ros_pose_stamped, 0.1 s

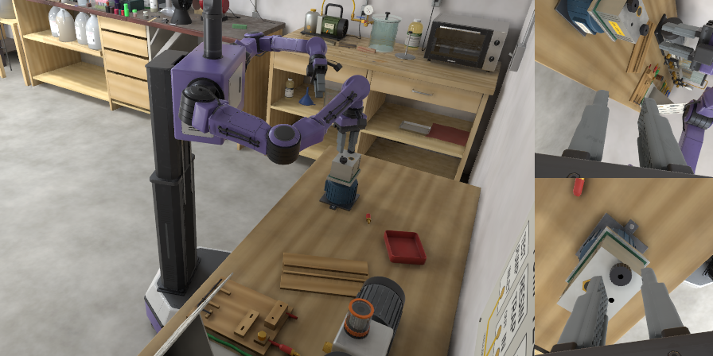R 531 -66 245, 1 1 -100, -85 -53 -1, 34. L 415 200 331, 19 -80 -57, 15 -55 82, 30. Base. Camera 451 -1417 934, -11 84 -53, 98 17 6
right_pose: {position: {x: 0.5312, y: -0.0655, z: 0.2453}, orientation: {x: -0.874, y: 0.487, z: -0.002, w: 0.005}}
right_gripper: {position: 0.0338}
left_pose: {position: {x: 0.4151, y: 0.2002, z: 0.3309}, orientation: {x: 0.880, y: 0.111, z: 0.050, w: 0.459}}
left_gripper: {position: 0.0302}
base: {forward: 0.0000, left: 0.0000, turn_left: 0.000}

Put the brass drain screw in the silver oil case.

right_pose: {position: {x: 0.5130, y: -0.1274, z: 0.2542}, orientation: {x: -0.918, y: 0.397, z: -0.001, w: 0.001}}
left_pose: {position: {x: 0.4150, y: 0.2005, z: 0.3309}, orientation: {x: 0.880, y: 0.111, z: 0.050, w: 0.459}}
